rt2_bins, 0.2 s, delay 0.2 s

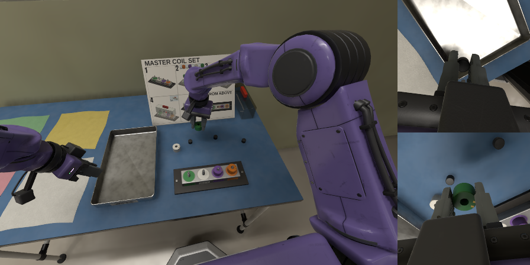R 568 -110 108, 1 0 -100, -46 -89 -1, 32. L 415 246 154, 22 -22 -95, -71 -71 0, 18. Base. Head -12 50. Camera 126 -16 603, 63 -13 -77, -21 -98 0

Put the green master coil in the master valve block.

0 106 137 129 127 127 154 255 128 128 128 128 128 128 255 128 128 128 128 128
